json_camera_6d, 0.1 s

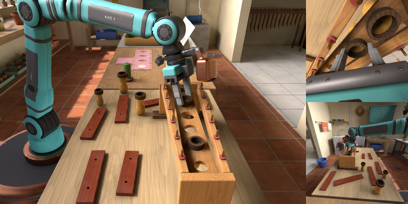R 107 -14 753, 25 92 31, 58 -39 71, 51. Camera 506, 0 -88 -48
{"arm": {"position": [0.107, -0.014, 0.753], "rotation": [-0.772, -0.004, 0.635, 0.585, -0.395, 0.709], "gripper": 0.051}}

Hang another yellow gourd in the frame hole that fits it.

{"arm": {"position": [0.107, -0.008, 0.756], "rotation": [-0.772, -0.004, 0.635, 0.585, -0.395, 0.708], "gripper": 0.041}}
